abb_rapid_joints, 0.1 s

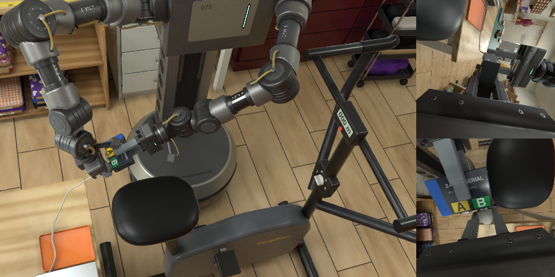R joints -46 127 14 105 -34 32 37, 447 -432 150, -5 35 -93, 99 15 0, 30. L joints 87 -24 -124 76 10 -17 -169, 416 -380 165, 13 -93 -34, 5 -34 94, 26. Torso joints 740. Camera 1149 -506 1402, -49 27 -83, 29 95 14
T_ROB_R: MoveAbsJ [-46.3,126.6,13.8,105.1,-34.4,31.6,36.9], vmax, fine, tool0;
T_ROB_R: g_MoveTo 29.9;
T_ROB_L: MoveAbsJ [86.7,-23.8,-123.9,76.4,9.8,-17.4,-168.5], vmax, fine, tool0;
T_ROB_L: g_MoveTo 26.2;
Set_torso [740.3];

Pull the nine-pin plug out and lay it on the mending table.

T_ROB_R: MoveAbsJ [-47.0,126.4,13.0,103.2,-34.4,31.8,35.5], vmax, fine, tool0;
T_ROB_R: g_MoveTo 0.1;
T_ROB_L: MoveAbsJ [86.9,-23.3,-123.9,77.6,10.1,-18.2,-168.7], vmax, fine, tool0;
T_ROB_L: g_MoveTo 0.0;
